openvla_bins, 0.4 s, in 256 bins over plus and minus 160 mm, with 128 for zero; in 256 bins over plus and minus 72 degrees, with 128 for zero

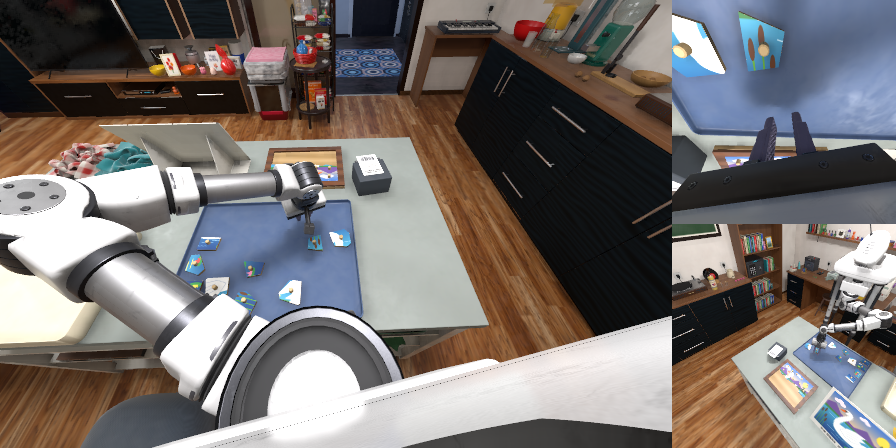R -102 -28 699, -15 30 94, -90 34 -26, 23. Base. Camera 611, 0 -60 -80

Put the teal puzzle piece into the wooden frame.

151 169 103 128 130 131 65 128 128 128
